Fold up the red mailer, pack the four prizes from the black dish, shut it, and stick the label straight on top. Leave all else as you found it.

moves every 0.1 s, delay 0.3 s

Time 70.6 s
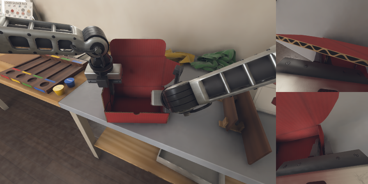C541 R526586339502570571600501496014e587511293 L474580342501598521600499496005e411512298 E502541

R501503500
R502506500499501498500
R502511500499501496500
R503516500499501495500
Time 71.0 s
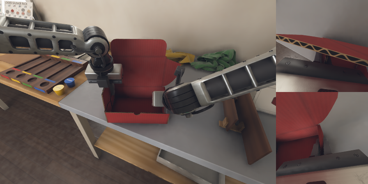C541 R526586339502570571600501496010e587511293 L474580342501598521600499496005e411512298 E502541

R503521499498501495495
R503519499498501496495
R502519499497501497505
hold
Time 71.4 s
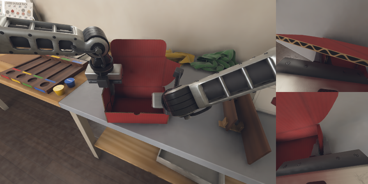C541 R527587340504569572600498496009e586512294 L474580343501598521600499496005e411512298 E502541

hold
hold
hold
R502512501
